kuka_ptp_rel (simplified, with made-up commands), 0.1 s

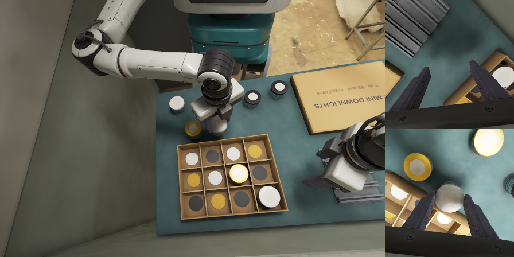R joints 85 11 -86 98 -94 94 44, 394 15 891, 0 0 -100, -68 73 0, 56. L joints 110 51 -117 95 -78 78 -74, 490 295 903, 1 0 -100, 92 -40 1, 80. Torso joints 331. Base. Camera 619 59 1425, -33 -21 -92, -21 97 -14

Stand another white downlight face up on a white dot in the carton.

R: PTP_REL {A1 0.78, A2 -0.21, A3 0.64, A4 -0.54, A5 0.83, A6 0.66, A7 -0.30}
R: GRIP(46.7)
L: PTP_REL {A1 1.32, A2 4.90, A3 -0.57, A4 3.35, A5 -1.64, A6 1.35, A7 -0.58}
